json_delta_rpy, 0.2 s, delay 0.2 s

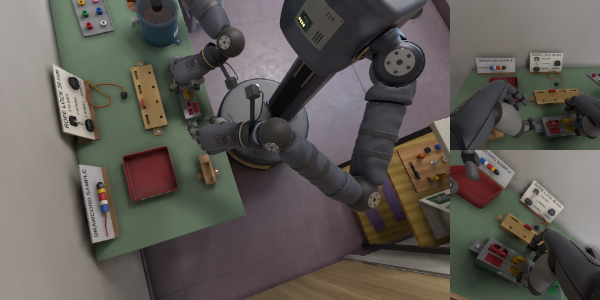R 488 -80 43, 9 -2 -100, 94 -32 9, 4, tips 18 32 107, 19 57 108, 7 45 63, -10 43 56, -22 42 50. L 526 62 133, -7 -64 -77, -99 11 0, 16, tips 15 -26 124, 15 -69 126, 6 -44 74, -10 -40 66, -21 -39 59. Base. Camera 708 272 812, -28 -16 -95, -82 55 15

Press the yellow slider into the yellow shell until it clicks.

{"right": {"position": {"x": -0.2, "y": 0.0, "z": 3.2}, "rotation": {"roll": 0.5, "pitch": 1.0, "yaw": 0.8}, "grip": 0.06, "middle": {"middle_x": 0.0, "middle_y": -0.1, "middle_z": 3.6}, "ring": {"ring_x": 0.1, "ring_y": -0.6, "ring_z": 3.6}, "little": {"little_x": 0.6, "little_y": -0.6, "little_z": 3.1}}}
